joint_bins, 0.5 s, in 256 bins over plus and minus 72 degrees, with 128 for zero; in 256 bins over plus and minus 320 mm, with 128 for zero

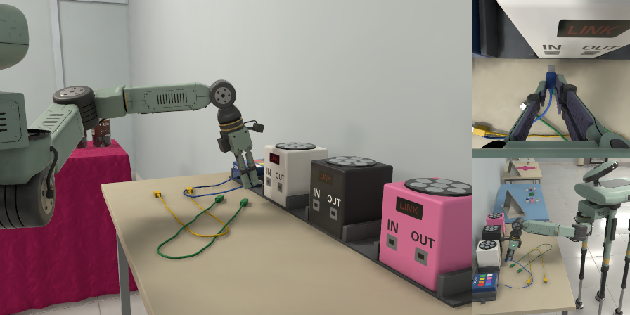R joints -53 110 86 92 76 77 -18, 822 14 69, 28 -11 -95, -38 -93 0, 16. Torso joints 529. Base. Camera 8 -753 340, 70 69 -18, 71 -71 0

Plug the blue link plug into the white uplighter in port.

137 129 131 116 125 136 132 0 128 128 128 128
